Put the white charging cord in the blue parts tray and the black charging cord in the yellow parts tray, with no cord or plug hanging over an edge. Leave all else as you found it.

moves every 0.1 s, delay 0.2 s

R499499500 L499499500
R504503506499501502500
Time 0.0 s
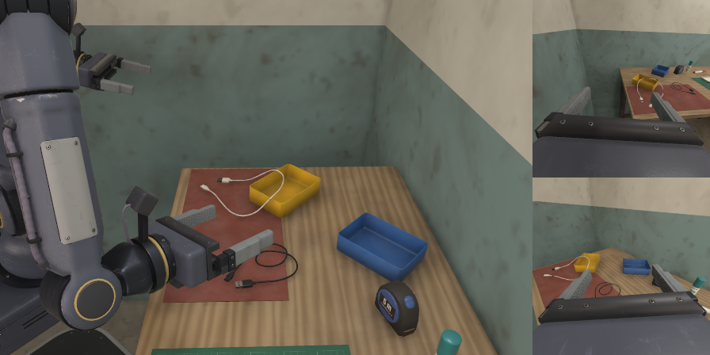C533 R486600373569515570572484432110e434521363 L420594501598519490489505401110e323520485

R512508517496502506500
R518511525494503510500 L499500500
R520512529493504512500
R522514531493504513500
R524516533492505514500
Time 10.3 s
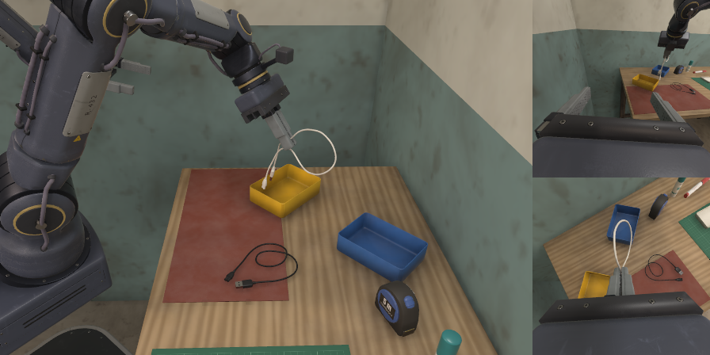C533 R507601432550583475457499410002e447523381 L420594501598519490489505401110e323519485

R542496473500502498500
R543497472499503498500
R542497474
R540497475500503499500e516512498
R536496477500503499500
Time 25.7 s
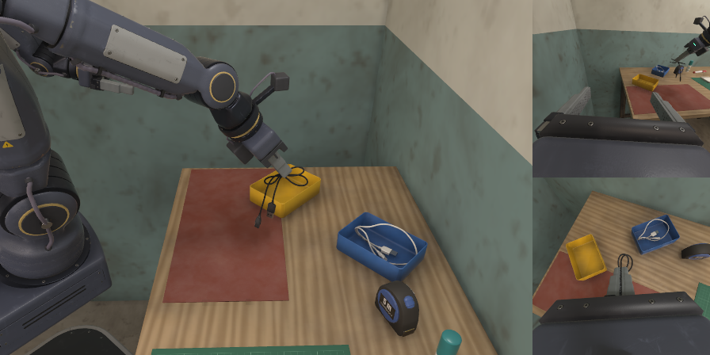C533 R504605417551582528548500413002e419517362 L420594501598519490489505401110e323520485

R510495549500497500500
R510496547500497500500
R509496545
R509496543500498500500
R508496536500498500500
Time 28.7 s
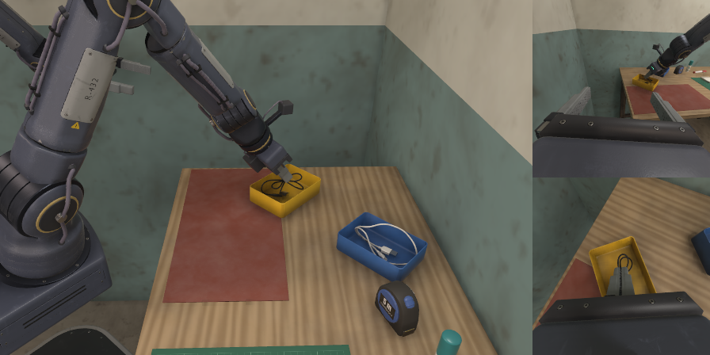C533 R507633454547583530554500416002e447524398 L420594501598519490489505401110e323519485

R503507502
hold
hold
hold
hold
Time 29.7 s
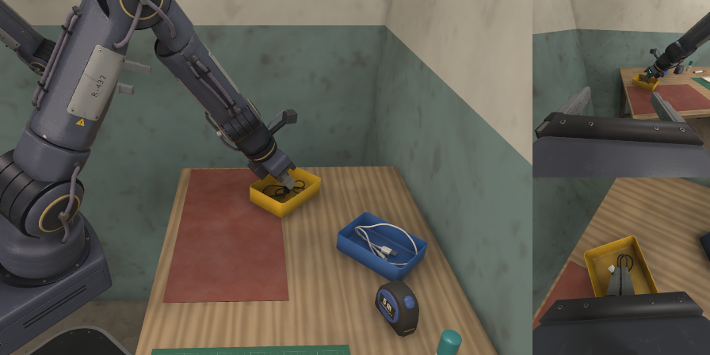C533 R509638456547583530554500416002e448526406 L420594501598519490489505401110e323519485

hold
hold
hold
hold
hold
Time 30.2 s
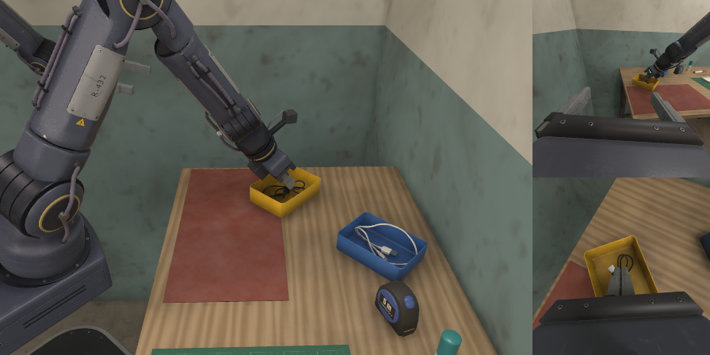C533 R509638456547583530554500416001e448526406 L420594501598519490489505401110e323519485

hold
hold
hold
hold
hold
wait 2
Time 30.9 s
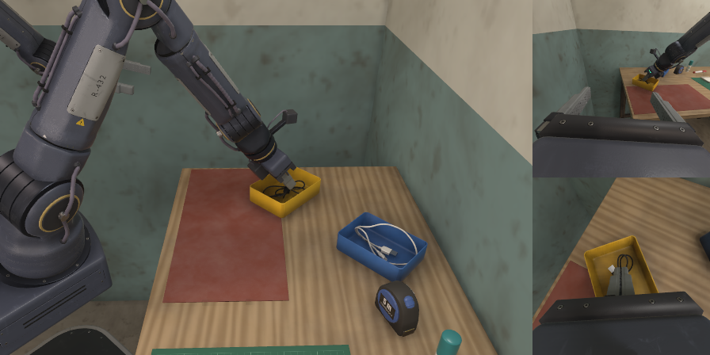C533 R509638456547583530554500416001e448526406 L420594501598519490489505401110e323519485

hold
hold
hold
hold
hold
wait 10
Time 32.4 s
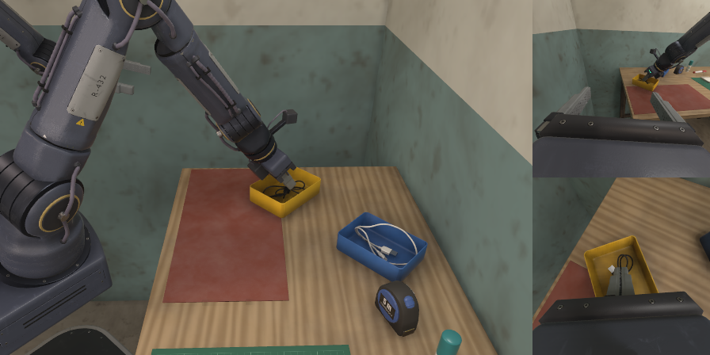C533 R509638456547583530554500416001e448526406 L420594501598519490489505401110e323519485

hold
hold
hold
hold
hold
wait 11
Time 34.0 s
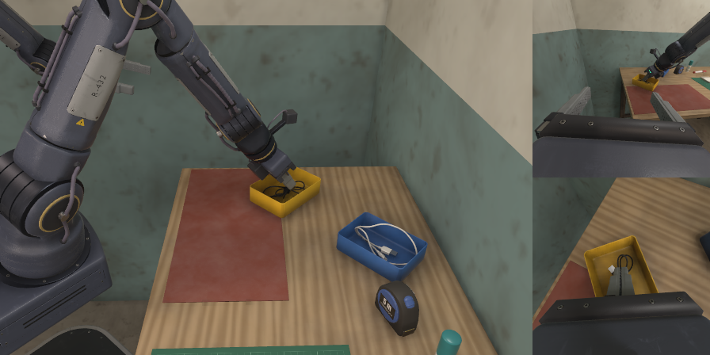C533 R509638456547583530554500416001e448526406 L420594501598519490489505401110e323519485

hold
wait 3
R500501499500500500529
hold
hold
R499499500
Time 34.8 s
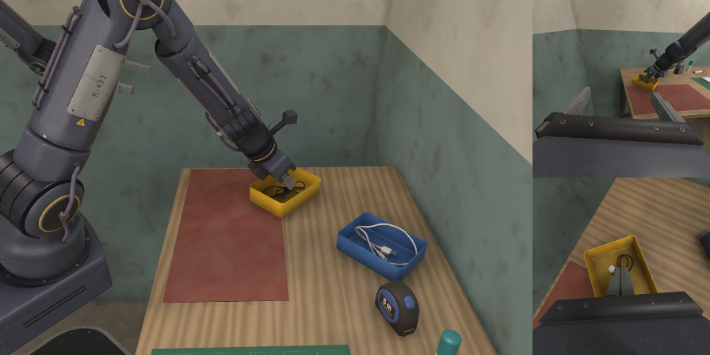C533 R509639455547583530555500416001e449526406 L420594501598519490489505401110e323519485

hold
R499498500
R498490499
R497481497500501500500
R498474494
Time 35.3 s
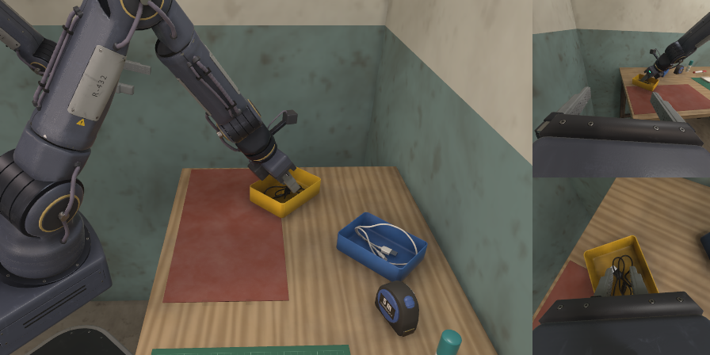C533 R509638456547583530555500416030e449526406 L420594501598519490489505401110e323519485

R501473492500502500493
R509476487500506500500
R518481481500510500482
R528487474500514499500
R534492470500517499475
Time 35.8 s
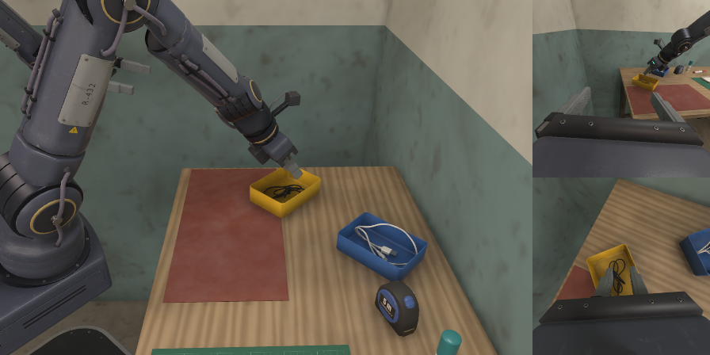C533 R511626451548583527549500413030e447523392 L420594501598519490489505401110e323519485

R539495467500518499500
R541497465500518499500
R541500464500518499500
R541501464501518499500
R540503465500517499500
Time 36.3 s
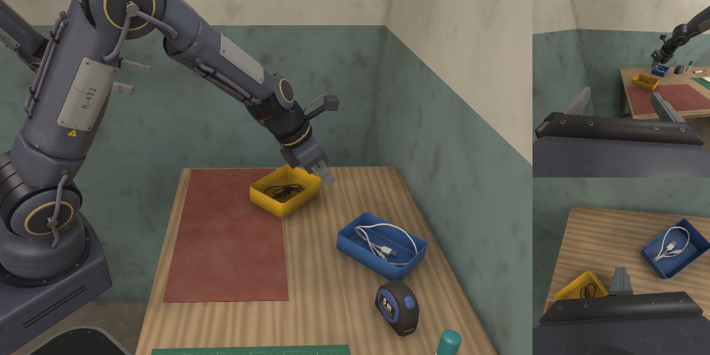C533 R528623437555583513524499403000e450525391 L420594501598519490489505401110e323519485

R538503466500516499500
R533503471500514499500
R527502476500511499500
R517501485500507499500
R506500494
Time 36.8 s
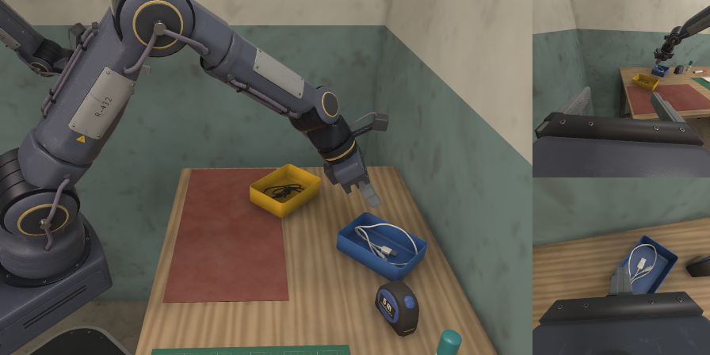C533 R550625419557582496493500400000e459531393 L420594501598519490489505401110e323519485

hold
hold
hold
hold
R499498500
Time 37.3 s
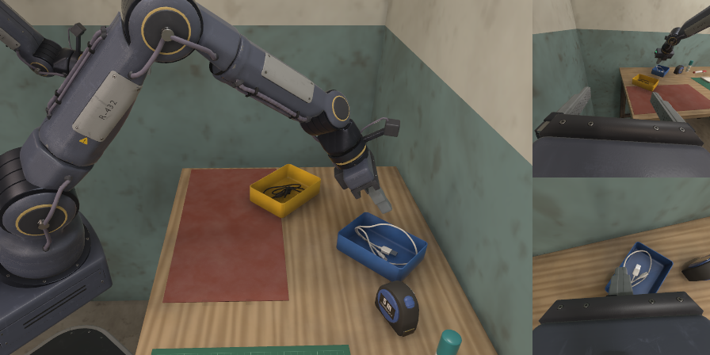C533 R553626417557582494489500401000e461533393 L420594501598519490489505401110e323519485

hold
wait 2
R502507498
R504515496
R504520494e509510509
R502519494
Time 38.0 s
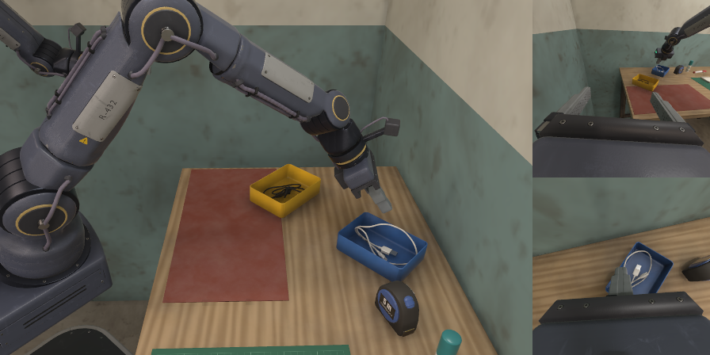C533 R553627417557582494489500401000e461533393 L420594501598519490489505401110e323519485

R499519495
R498518496
R498516497
R499514499
R499508499
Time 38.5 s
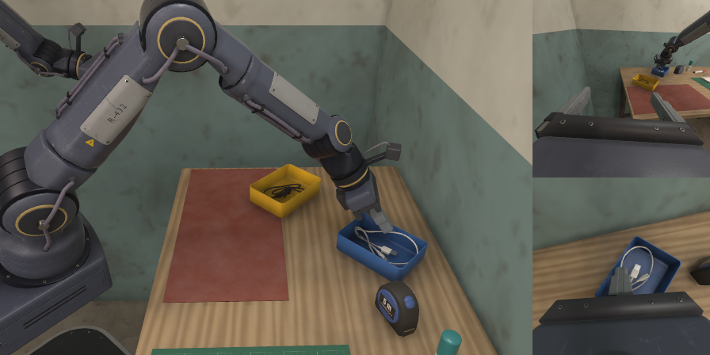C533 R555637414557582494489500401000e465538397 L420594501598519490489505401110e322520484

R499502500
hold
hold
hold
hold
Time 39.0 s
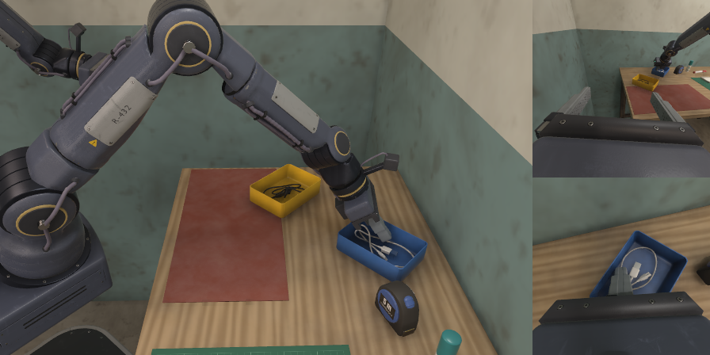C533 R555641414557582494489500401000e467539399 L420594501598519490489505401110e322520484

hold
hold
hold
hold
hold
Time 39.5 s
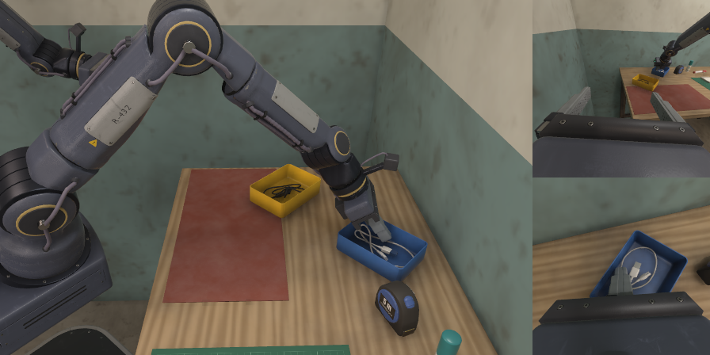C533 R555641414557582494489500401000e467539399 L420594501598519490489505401110e322520484

hold
R496490499
R493479498
R489469498
R487466497500500500521
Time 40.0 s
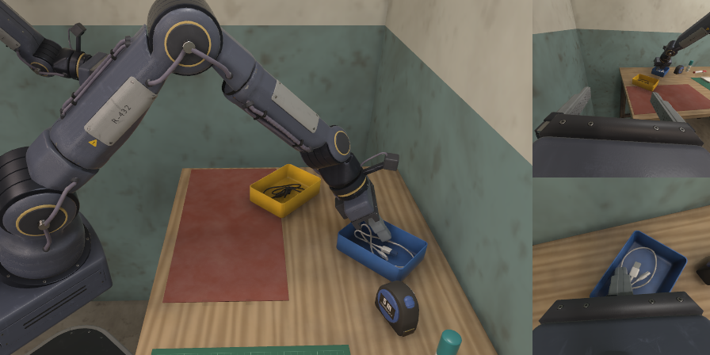C533 R554640414557582494489500401000e466539398 L420594501598519490489505401110e322520484

R483462497
R480460496500500500540
R477458495500500500540
R476460495500500501540
R477464496500500501540
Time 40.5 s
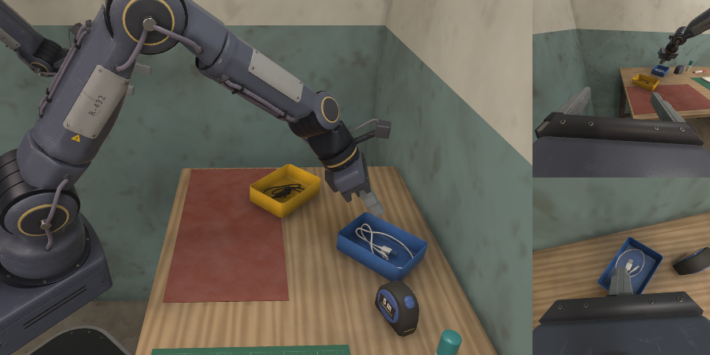C533 R547623412557582494489500401000e455528390 L420594501598519490489505401110e322520485

R480469497500500500537
R488481498
hold
hold
hold
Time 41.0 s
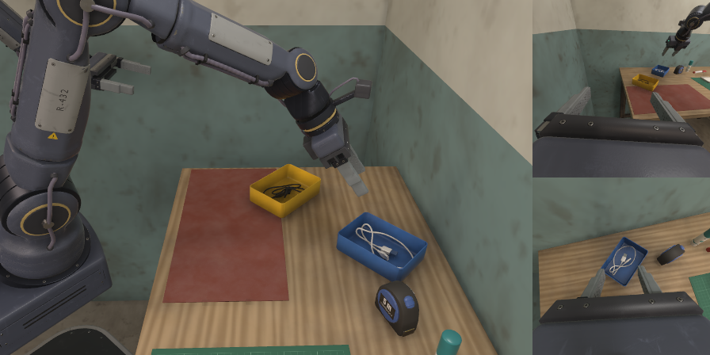C533 R537607411557582494490500401059e443521381 L420594501598519490489505401110e322520485

hold
hold
hold
hold
hold
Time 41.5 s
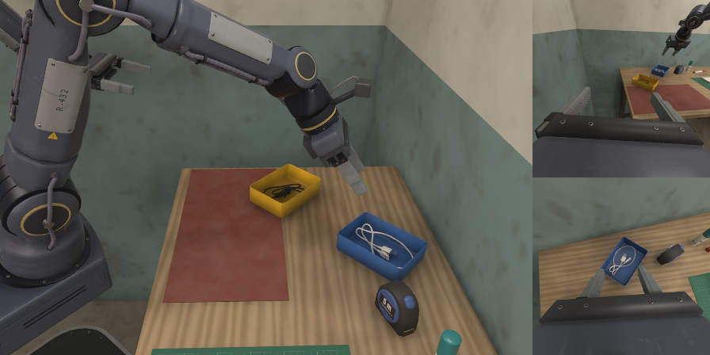C533 R537606411557582494489500401061e443521381 L420594501598519490489505401110e322520485

hold
hold
hold
hold
hold
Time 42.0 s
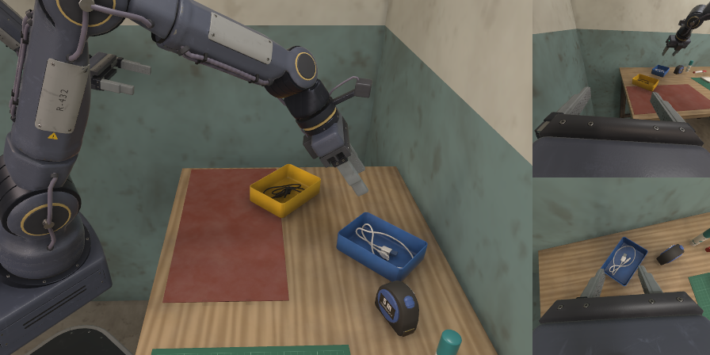C533 R537606411557582494489500401061e443521381 L420594501598519490489505401110e322520485

hold
hold
hold
hold
hold
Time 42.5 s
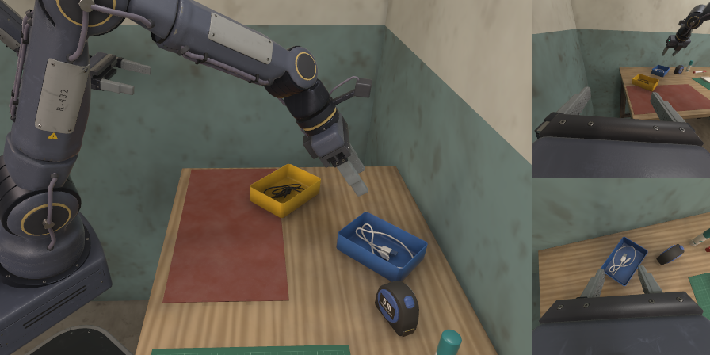C533 R537606411557582494489500401061e443521381 L420594501598519490489505401110e322520485

done
